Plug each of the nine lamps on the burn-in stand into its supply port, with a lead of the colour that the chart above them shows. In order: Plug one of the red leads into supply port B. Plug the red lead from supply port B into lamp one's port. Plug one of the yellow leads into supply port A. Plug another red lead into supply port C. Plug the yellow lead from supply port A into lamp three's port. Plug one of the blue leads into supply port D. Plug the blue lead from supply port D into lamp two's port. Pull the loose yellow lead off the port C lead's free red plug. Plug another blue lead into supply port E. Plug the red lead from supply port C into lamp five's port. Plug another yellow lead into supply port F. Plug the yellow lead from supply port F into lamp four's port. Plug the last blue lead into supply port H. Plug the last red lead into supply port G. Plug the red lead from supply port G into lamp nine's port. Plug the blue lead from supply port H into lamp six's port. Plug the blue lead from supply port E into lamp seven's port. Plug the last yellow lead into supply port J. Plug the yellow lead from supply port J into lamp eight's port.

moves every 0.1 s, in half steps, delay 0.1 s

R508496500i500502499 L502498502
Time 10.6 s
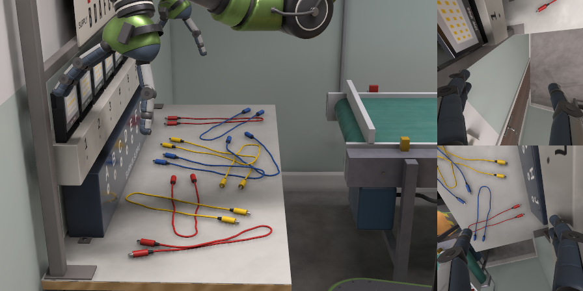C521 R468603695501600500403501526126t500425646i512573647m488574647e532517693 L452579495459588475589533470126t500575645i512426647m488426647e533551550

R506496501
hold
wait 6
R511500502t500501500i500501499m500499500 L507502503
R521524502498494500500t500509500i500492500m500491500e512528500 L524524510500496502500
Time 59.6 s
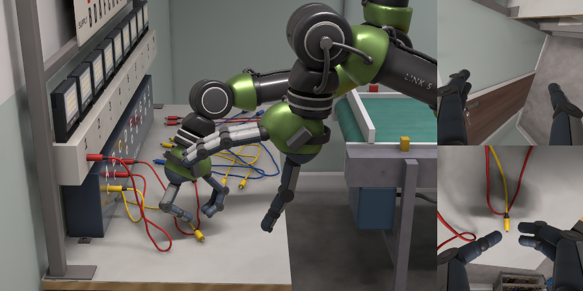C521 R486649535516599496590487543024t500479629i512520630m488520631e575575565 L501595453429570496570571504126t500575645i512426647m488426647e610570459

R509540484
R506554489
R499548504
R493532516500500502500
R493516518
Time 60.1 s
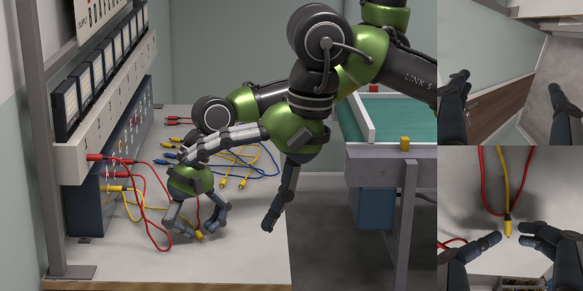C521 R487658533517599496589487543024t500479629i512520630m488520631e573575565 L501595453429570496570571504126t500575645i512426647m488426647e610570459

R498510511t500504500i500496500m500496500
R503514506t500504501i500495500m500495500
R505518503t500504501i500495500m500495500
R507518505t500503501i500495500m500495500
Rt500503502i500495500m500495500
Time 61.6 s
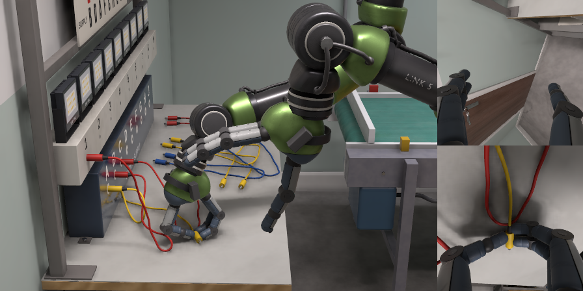C521 R485661535515599496590488542004t500489625i512509629m488510630e571575564 L501595453429570496570571504126t500575645i512426647m488426647e610570459

R509492506
R507482507500498498500
R503472507500492500500
R494464511500472500500
R491460518500446500500
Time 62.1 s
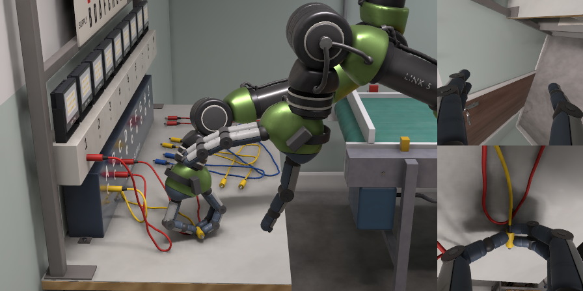C521 R486658536516599497588487545004t500489626i512510630m488510631e573575565 L500595453429570496570571504126t500575645i512426647m488426647e610570459

R486460521500424500500
R482460524500410502500
R480462524498404502500
R481464526498402500500
R482464526498404500500
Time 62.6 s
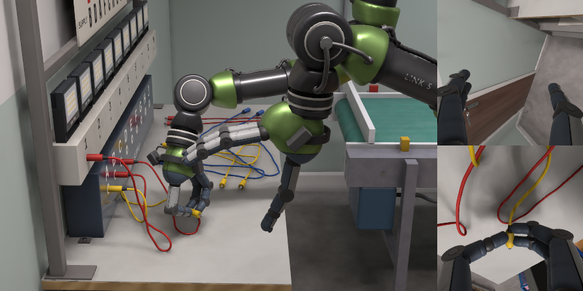C521 R482649541514599506548488587004t500489626i512510630m488510631e567574565 L500595453429570496570571504126t500575645i512426647m488426647e610570459

R482464526498404500500
R482464526498404502500
R483464528499404504500
R485464527501406508500
R485464527503408514500
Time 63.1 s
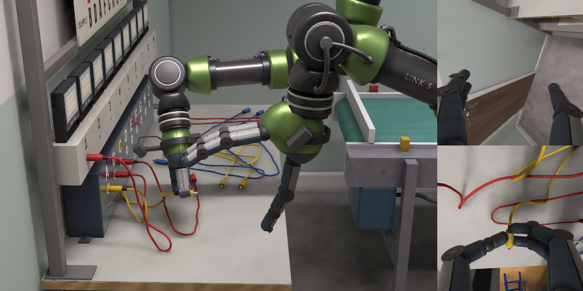C521 R478643546506599512485489598004t500489626i512510630m488510631e557572565 L501595453429570496570571504126t500575645i512426647m488426647e610570459

R486464525504410522500
R485464527508410529500
R487466527513408534500
R489466527518406539500
R487466527524402538500
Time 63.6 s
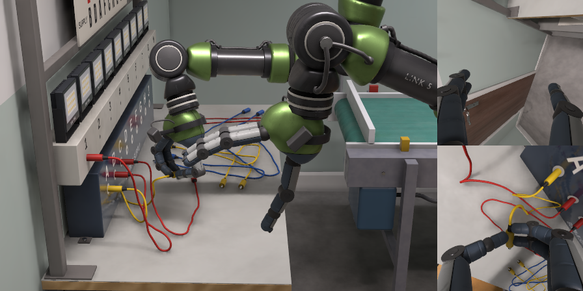C521 R473634553476596511425474561004t500489626i512510630m488510631e559572565 L501595453429570496570571504126t500575645i512426647m488426647e610570459

R487466527529398535500
R485466527536394528500
R484464525540392519500
R484464525544392506500
R483464528546394495500
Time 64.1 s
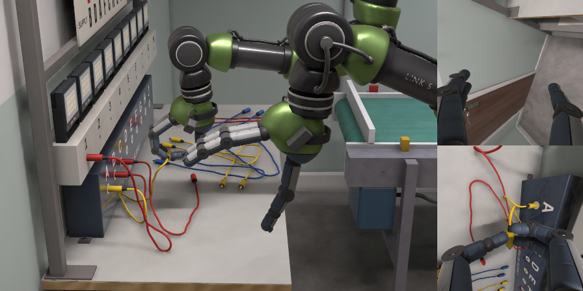C521 R469627558449586501415450484004t500489626i512510630m488510631e568574566 L501595453429570496570571504126t500575645i512426647m488426647e610570459

R481464528546398485500
R481464526544402475500
R481462526539408468500
R481462526534414463500
R479462528526418463500
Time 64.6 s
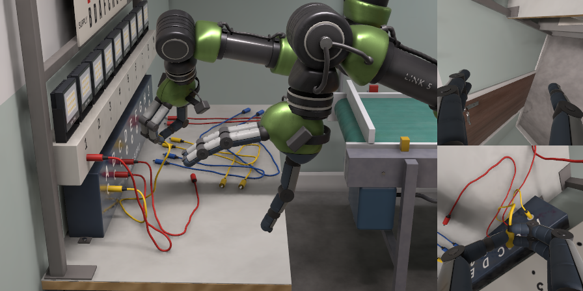C521 R465619564464593495449476418004t500489626i512510630m488510631e562573564 L500595453429570496570571504126t500575645i512426647m488426647e610570459

R477464527520420466500
R468466526515424471500
R458470524510434478500
R448478518505456485500
R447488512502478491500
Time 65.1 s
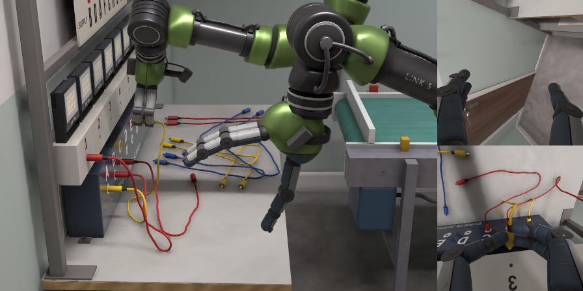C521 R458612570489599495498494400004t500489626i512510630m488510631e550569564 L501595453429570496570571504126t500575645i512426647m488426647e610570459

R462494505501494496500
hold
hold
R502498500
hold
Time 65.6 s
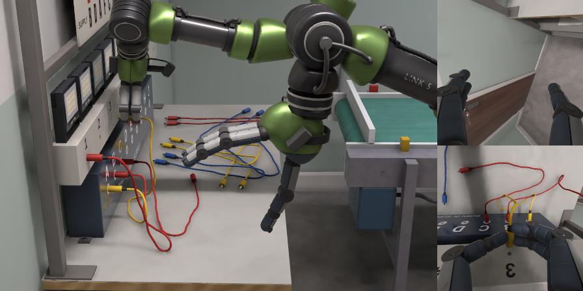C521 R452611571493600495503495400004t500489626i512510630m488510631e542566564 L500595453429570496570571504126t500575645i512426647m488426647e610570459

hold
R496500501500498500500
R488502502498496498500
R482500503
R480500504
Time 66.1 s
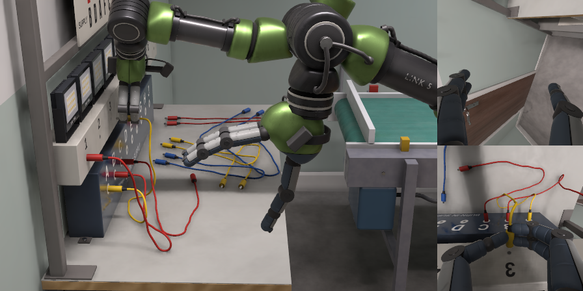C521 R450612571493600494505495400004t500489626i512510630m488510631e541565564 L501595453429570496570571504126t500575645i512426647m488426647e610570459

R482498503
R484496501
R484496501
R482498501
R482498501
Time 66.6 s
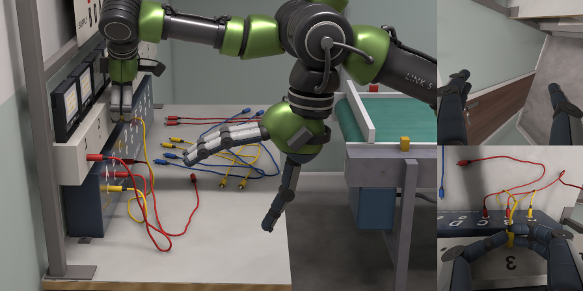C521 R447612571494600494505494400004t500489626i512510630m488510631e537563564 L501595453429570496570571504126t500575645i512426647m488426647e610570459

hold
hold
hold
hold
R498496500
R504496499t500506497i500494496m500493495
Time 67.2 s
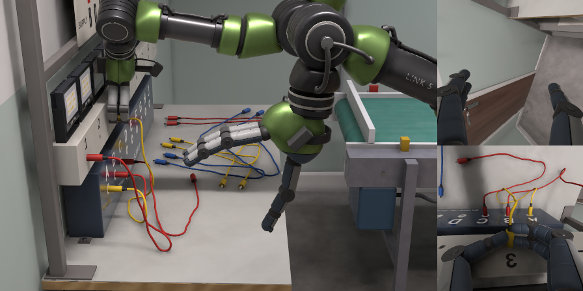C521 R446612571494600494505494400004t500489626i512510630m488510631e536562564 L501595453429570496570571504126t500575645i512426647m488426647e610570459

Rt500497501i500503499m500503498
R504498499t500491503i500509500m500509500
R504496499t500490503i500510500m500509500
R506494499t500491503i500508501
R512482500t500497501i500503500
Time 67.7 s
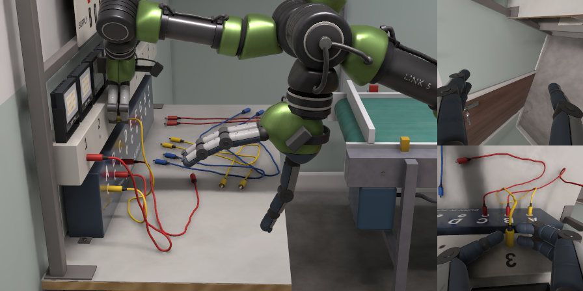C521 R446612571493600494505494400021t500481629i512518630m488518630e536563564 L500595453429570496570571504126t500575645i512426647m488426647e610570459

R525470503m500501500
R549466513500504500500t500501500
R572474527500510500500
R587502553500518500500
R584532578498524500500
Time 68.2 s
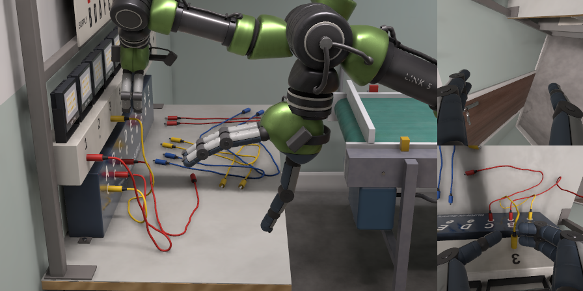C521 R455606574493600494502494400024t500479630i512520630m488520631e542566565 L500595453429570496570571504126t500575645i512426647m488426647e610570459

R557566599498526500500
R527586611498526500500
R505600615500526500500
R500604616500526500500
R498604616500526500500
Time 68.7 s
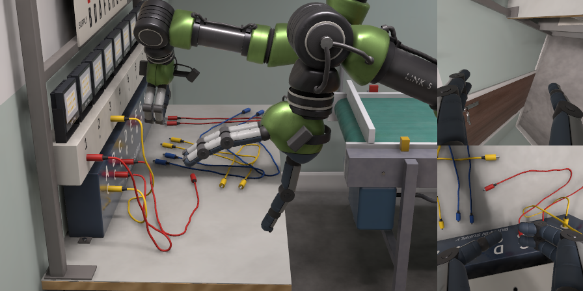C521 R463620594492599494484493401024t500479630i512520630m488520631e551570571 L501595453429570496570571504126t500575645i512426647m488426647e610570459

R500602616500526502500
R499598612500526502500
R499590604500524502500
R498572586500520502500
R500554563500514502500
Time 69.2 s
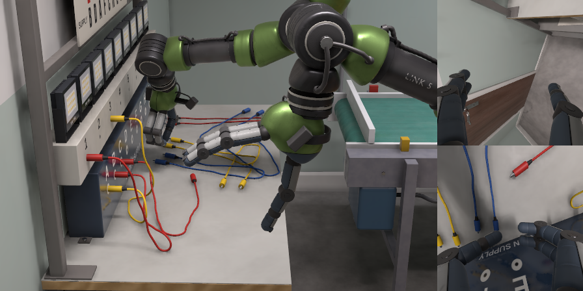C521 R462644620491599495464492407024t500479630i512520630m488520631e542565580 L501595453429570496570571504126t500575645i512426647m488426647e610570459

R501530536
hold
R501500504
hold
hold
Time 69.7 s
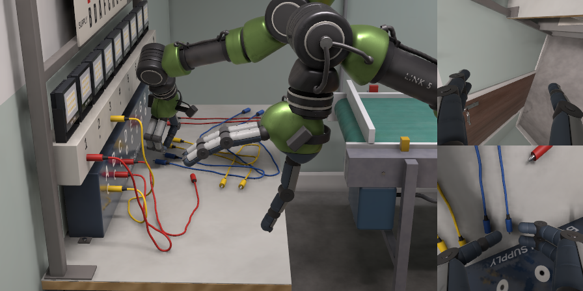C521 R462650627490599495460492409024t500479630i512520630m488520631e536561585 L501595453429570496570571504126t500575645i512426647m488426647e610570459

R500512498504500499500
R500524498
R500534498506500499500
R500534498506500499500
R502530498
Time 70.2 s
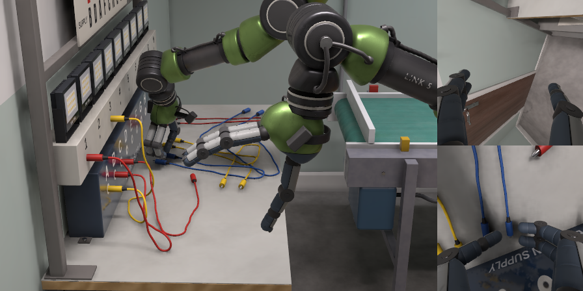C521 R461653627490599497460494409024t500479630i512520630m488520631e533559586 L501595453429570496570571504126t500575645i512426647m488426647e610570459

R500526498
R502522500502500500500
R502518500t500504500i500496500m500496500
R502516498t500505500m500495500
R502512498t500505500i500496500m500495500
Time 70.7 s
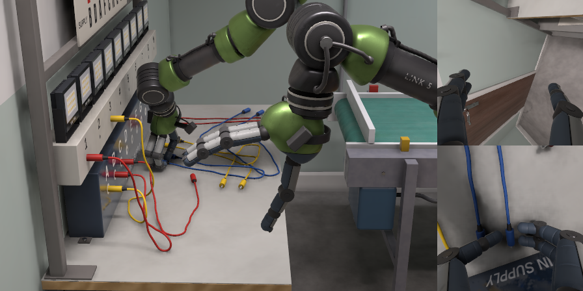C521 R461660627491600500460496408020t500481629i512518630m488518631e526554588 L501595453429570496570571504126t500575645i512426647m488426647e610570459

R503512495t500504501i500496501m500495500
Rt500504501i500496500m500495500
Ri500495500m500501500
Ri500495500m500502500
Rt500503501i500495500
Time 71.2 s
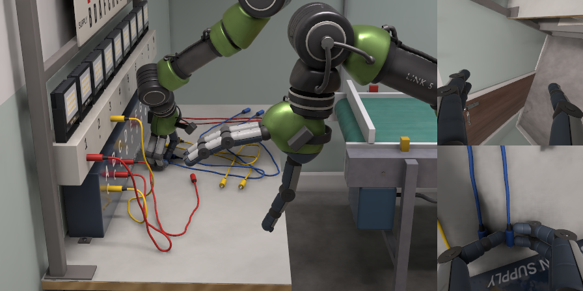C521 R461660628491600501460497409011t500484628i512513630m488513631e521549589 L501595453429570496570571504126t500575645i512426647m488426647e610570459

Rt500501501i500501500
Rt500504498i500497498m500495498
Rt500510494i500492495m500490495
Rt500515491i500488493m500487493
Rt500513493i500490495m500490495
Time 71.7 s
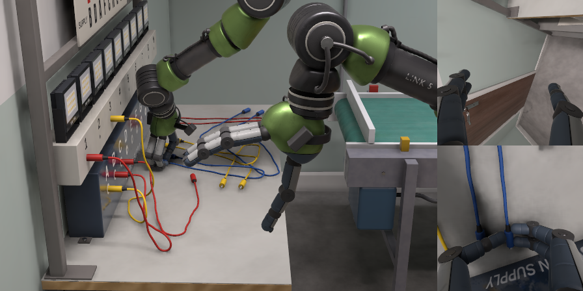C521 R461661627491600500460497408006t500487626i512509628m488511629e521549589 L501595453429570496570571504126t500575645i512426647m488426647e610570459

Rt500512494
Rm500492496
R504498497t500511495
R503492495
R505482495
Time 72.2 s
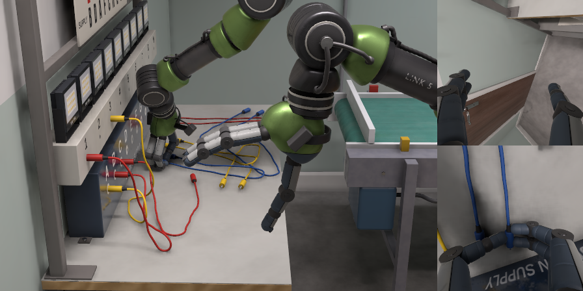C521 R461661627491600500460496408005t500488626i512509629m488510629e522549589 L501595453429570496570571504126t500575645i512426647m488426647e610570459

R506472491500498500500t500511494i500489495m500490495
R507454474500486502500t500508496i500491496m500492496
R505440450500474502500t500507497i500492496m500493496
R506428424501458504500i500491496
R503424406501446506500t500510495i500490495m500492495
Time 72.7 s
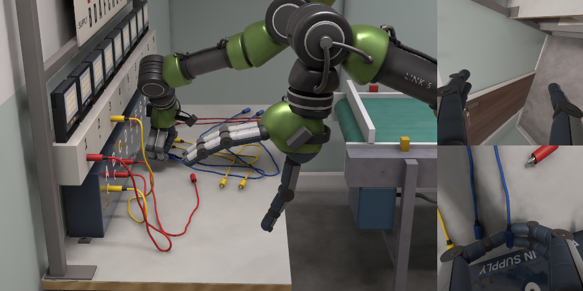C521 R461652622490600499469496405005t500488627i512509630m488510629e536561583 L501595453429570496570571504126t500575645i512426647m488426647e610570459

R486436407499444506500t500511493i500489493m500490494
R469454420499452504500t500512493i500488493
R456480449498468502500t500513493i500487493m500489494
R453500476t500510495i500490494m500491495
R466506494t500508497i500491495m500493497
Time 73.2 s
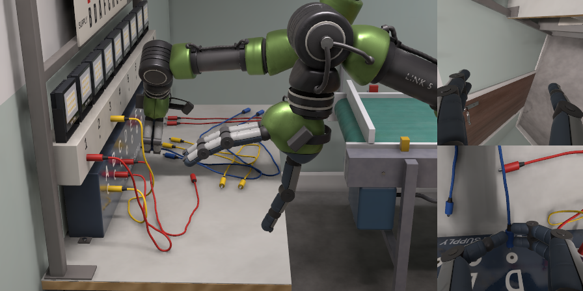C521 R457642605488599495502496400004t500488627i512509630m488510629e547568575 L501595453429570496570571504126t500575645i512426647m488426647e610570459

R484504499t500508496m500493496
hold
hold
hold
hold
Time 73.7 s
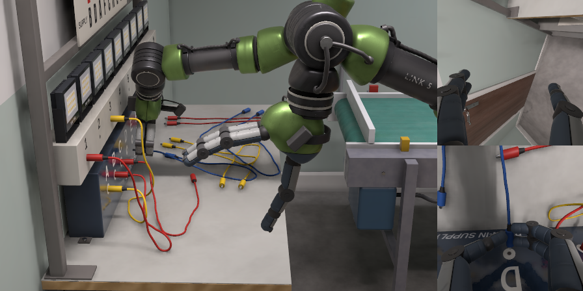C521 R453643605488599495503495400005t500488628i512509630m488510630e543566575 L501595453429570496570571504126t500575645i512426647m488426647e610570459

hold
hold
R494500501500504500500
R486498503500506500500
R482498503
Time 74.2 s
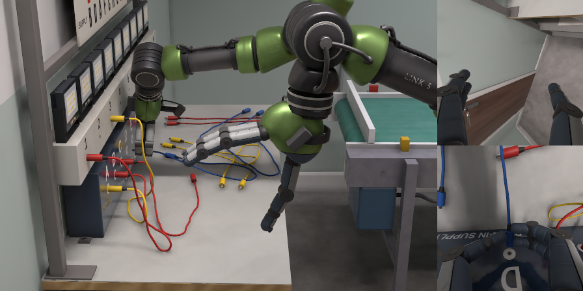C521 R453644605488599495502495400005t500488628i512509630m488510630e543566575 L501595453429570496570571504126t500575645i512426647m488426647e610570459

R480496502
R482496501
R482492501
R482494501t500509495i500490494m500492496
R480494502t500511494i500488493m500491495
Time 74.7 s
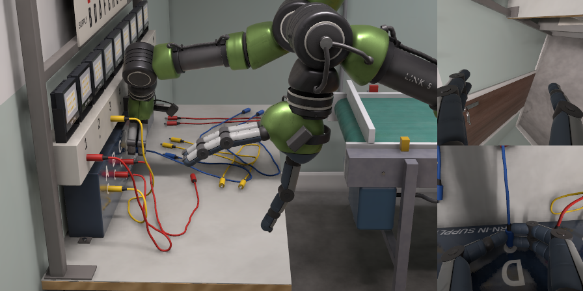C521 R449643605489599495500495400005t500488628i512509630m488510630e537563576 L501595453429570496570571504126t500575645i512426647m488426647e610570459

R482494501t500512492i500487492m500490494
Rm500489494
Rt500512492i500487491m500489493
hold
hold
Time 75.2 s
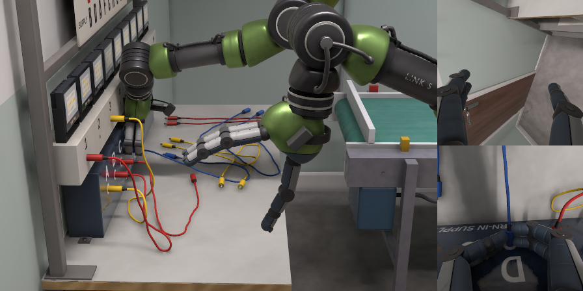C521 R447643606489599495500495400004t500489627i512509630m488510630e535562576 L501595453429570496570571504126t500575645i512426647m488426647e610570459

R498496500t500506497i500493496m500494497
R504496499t500500501i500499500m500499500
Rt500498500i500501500m500501500
R504496499t500498500i500502500m500503500
Rt500497499i500504499m500504499
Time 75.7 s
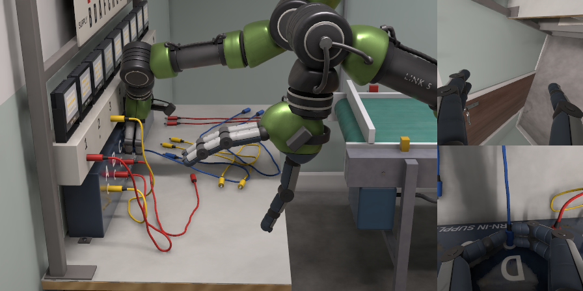C521 R447643605488599495501495400007t500487628i512511631m488511630e536562576 L500595453429570496570571504126t500575645i512426647m488426647e610570459

R504494499t500494500i500509500m500507500
R512482500t500493501
R523470504500502500500t500496502
R539470525498510500500i500502500
R553482553496520501500m500501500
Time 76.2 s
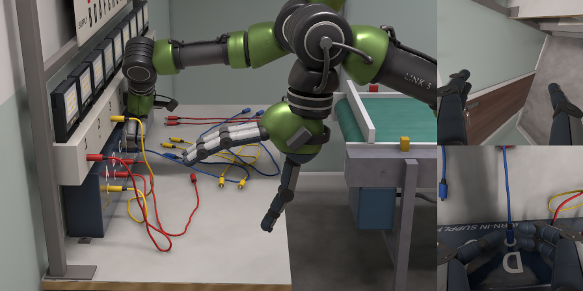C521 R450640606488599495500495400022t500479629i512520631m488518630e539564576 L500595453429570496570571504126t500575645i512426647m488426647e610570459

R563498588494532499500
R570516613492542500500
R570530621492546500500
R562542614492546500500
R543546586494538501500
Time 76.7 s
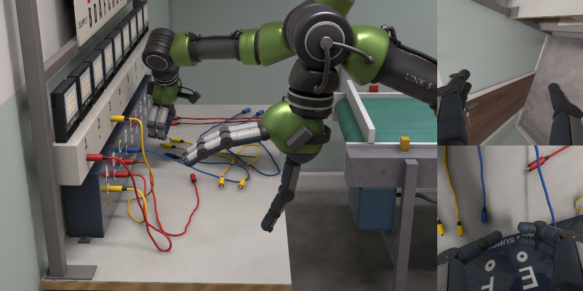C521 R463642627486599493474490404023t500480629i512520631m488519630e544566582 L501595453429570496570571504126t500575645i512426647m488426647e610570459

R525546556496528501500
R511532528498516500500
R504514511
hold
hold
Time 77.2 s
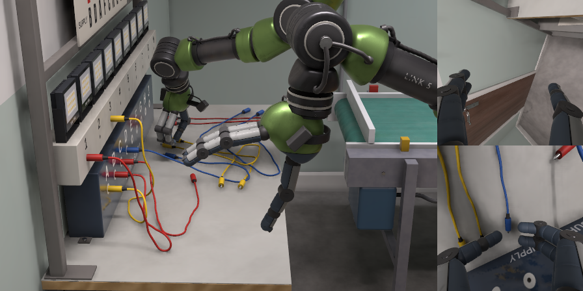C521 R467649637485599492458487410023t500480629i512520631m488519630e541563589 L500595453429570496570571504126t500575645i512426647m488426647e610570459

R502498498
hold
hold
hold
R500498498
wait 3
R502512498502504498500
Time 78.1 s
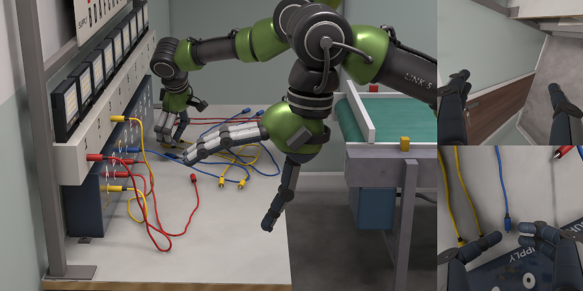C521 R467649637485599493458487410023t500480629i512520631m488519630e541563589 L501595453429570496570571504126t500575645i512426647m488426647e610570459

R502526498503508495500
R502536498505512493500
R502538500505512493500
R502532500
R502526500502504498500
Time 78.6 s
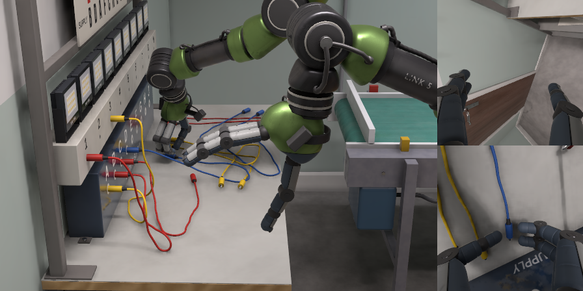C521 R467656636488599496452491413023t500480629i512520631m488519630e535559590 L501595453429570496570571504126t500575645i512426647m488426647e610570459

R502522500
R504520499t500504500i500496500m500496500
R504518499t500505500i500495500m500495500
R502516498i500495500
R501514494500500500500t500503501i500495500m500495500
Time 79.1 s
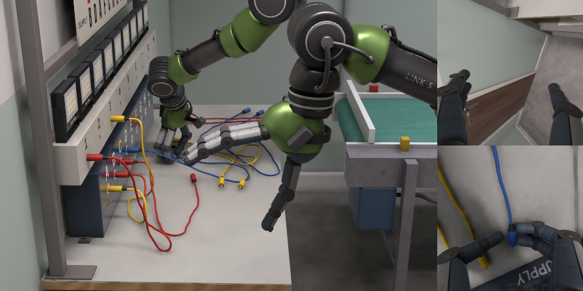C521 R467660637489599497451492413016t500483628i512516631m488516630e528553594 L501595453429570496570571504126t500575645i512426647m488426647e610570459

Rt500503502i500495500m500501500
Ri500495500
Ri500495500
Rt500497502i500495500
Rt500503499i500496498m500495498
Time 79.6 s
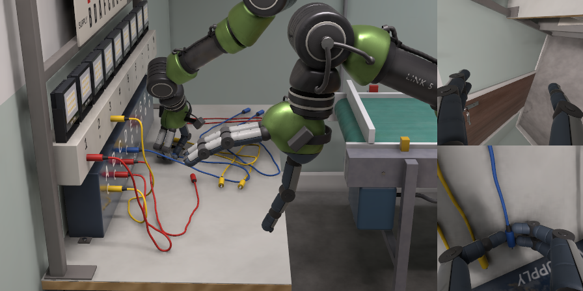C521 R467660637490599498451493413011t500486627i512511631m488516630e524549595 L501595453429570496570571504126t500575645i512426647m488426647e610570459

Rt500509495i500493495m500490495
Rt500515491i500490493m500487493
R505508495t500512494m500491496
Rm500491496
Ri500491496
